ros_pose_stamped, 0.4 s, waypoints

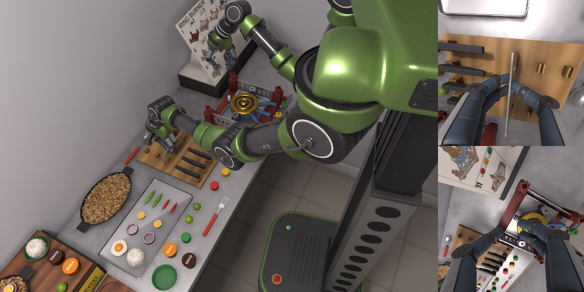R 507 -361 1071, 2 0 -100, -93 -37 -2, 25, tips 0 -21 145, 12 21 146, -12 21 147. L 631 -36 918, -17 4 -99, 97 -20 -17, 0, tips 0 7 144, 12 -7 146, -12 -6 147. Base. Camera 102 650 2011, 25 -54 -80, -95 -31 -9
right_pose: {position: {x: 0.5073, y: -0.3611, z: 1.0714}, orientation: {x: -0.829, y: 0.559, z: -0.007, w: 0.005}}
right_gripper: {position: 0.0251}
right_thumb: {thumb_x: 0.0000, thumb_y: -0.0214, thumb_z: 0.1451}
right_index: {index_x: 0.0115, index_y: 0.0206, index_z: 0.1461}
right_middle: {middle_x: -0.0115, middle_y: 0.0209, middle_z: 0.1467}
left_pose: {position: {x: 0.6310, y: -0.0360, z: 0.9182}, orientation: {x: -0.771, y: -0.630, z: 0.054, w: 0.067}}
left_gripper: {position: 0.0000}
left_thumb: {thumb_x: 0.0000, thumb_y: 0.0069, thumb_z: 0.1442}
left_index: {index_x: 0.0115, index_y: -0.0069, index_z: 0.1464}
left_middle: {middle_x: -0.0115, middle_y: -0.0065, middle_z: 0.1466}
base: {forward: 0.0000, left: 0.0000, turn_left: 0.000}

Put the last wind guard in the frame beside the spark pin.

right_pose: {position: {x: 0.5073, y: -0.3611, z: 1.0716}, orientation: {x: -0.829, y: 0.559, z: -0.007, w: 0.005}}
right_gripper: {position: 0.0258}
right_thumb: {thumb_x: 0.0000, thumb_y: -0.0217, thumb_z: 0.1452}
right_index: {index_x: 0.0115, index_y: 0.0207, index_z: 0.1461}
right_middle: {middle_x: -0.0115, middle_y: 0.0215, middle_z: 0.1467}
left_pose: {position: {x: 0.6241, y: -0.0415, z: 0.9468}, orientation: {x: -0.772, y: -0.630, z: 0.057, w: 0.065}}
left_thumb: {thumb_x: 0.0000, thumb_y: -0.0268, thumb_z: 0.1196}
left_index: {index_x: 0.0115, index_y: 0.0218, index_z: 0.1277}
left_middle: {middle_x: -0.0115, middle_y: 0.0245, middle_z: 0.1266}
base: {forward: -0.0002, left: 0.0000, turn_left: 0.000}
